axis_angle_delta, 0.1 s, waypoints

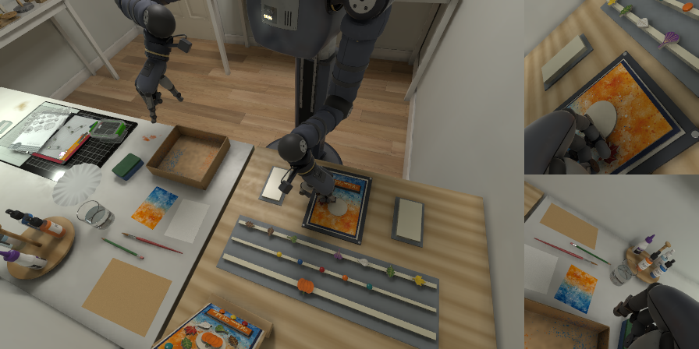R 481 -166 242, 0 0 -100, 100 0 0, 65, tips 15 -8 124, 15 99 126, 6 44 74, -10 40 66, -21 39 59. L 385 299 13, 3 -13 -99, 27 -95 13, 15, tips 17 -26 106, 17 -68 108, 6 -43 74, -10 -40 66, -22 -39 60. Base. Camera 726 445 705, -39 -41 -83, -60 79 -11

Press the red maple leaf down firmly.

right position: 0.0 0.0 0.0; rotation: 0.74 -0.68 0.00 0.5; gripper: 6.5; thumb: 0.0 0.1 0.0; index: 0.0 0.4 -0.1; middle: 0.0 0.0 -0.1; ring: 0.0 0.0 -0.1; little: 0.0 0.0 0.0
left position: 0.4 0.8 1.0; rotation: 0.00 0.00 -1.00 3.5; gripper: 1.5; thumb: 0.0 0.0 0.0; index: 0.0 0.1 0.0; middle: 0.0 0.0 0.0; ring: 0.0 0.0 0.0; little: 0.0 0.0 0.0
